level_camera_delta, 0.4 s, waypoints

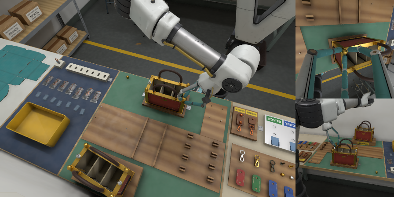R 140 604 358, -38 91 14, -52 -34 78, 18, tips 0 -15 199, 14 8 199, -14 8 199. Base. Camera 740, -3 86 52, 100 4 0

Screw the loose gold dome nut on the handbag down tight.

R500500500550379481503t500499500i501501500m499501500 B500500500
